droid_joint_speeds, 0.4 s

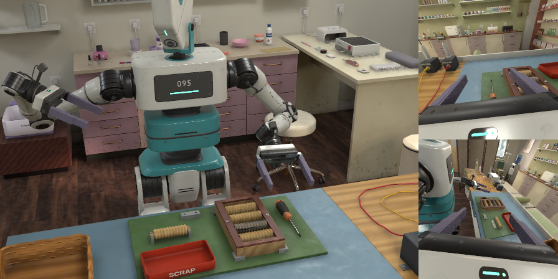R joints -39 57 79 121 -37 93 -49, 265 -317 353, 32 86 -40, 94 -32 7, 128. L joints -26 41 -7 141 -21 -45 -121, 461 279 137, 96 0 -27, 2 -100 7, 128. Torso joints 377. Base. Camera 1748 -248 927, -89 18 -42, 21 98 -3

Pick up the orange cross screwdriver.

[0.00, 0.00, 0.00, 0.00, 0.00, 0.00, 0.00, 0.00, -0.08, -0.01, -0.03, 0.00, 0.10, -0.15, -0.19, 0.00, 0.001, 0.000, 0.000, 0.000]
